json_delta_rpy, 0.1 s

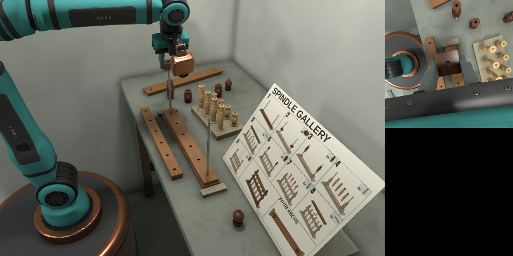R 516 110 243, -6 32 -95, 98 19 0, 39. Camera 413 -864 718, 15 78 -61, 98 -19 0

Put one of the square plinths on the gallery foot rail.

{"arm": {"position": {"x": 0.0, "y": 0.0, "z": -15.6}, "grip": 0.26}}
